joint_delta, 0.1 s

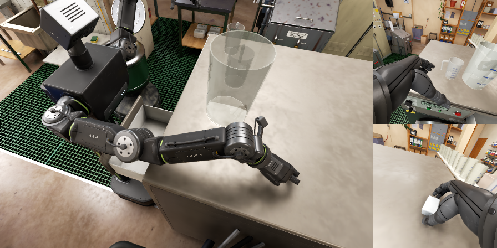R joints 96 9 -49 28 45 -64 47, 791 -163 1400, 30 37 -88, 89 -43 12, 58, tips 13 3 105, 20 73 105, 5 74 105, -8 34 55, -18 32 50. L joints 33 119 19 115 124 -66 81, 364 272 1596, 36 -65 -67, -88 -48 -1, 81, tips 13 10 103, 18 -89 104, 3 -89 105, -11 -90 102, -24 -88 86. Torso joints 927. Camera 603 -439 1927, -18 53 -83, 95 31 -1

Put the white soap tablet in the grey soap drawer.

R491504500512498500505494t500501500i501500500m500499500r500501500l500501500 L498500500499500501499500
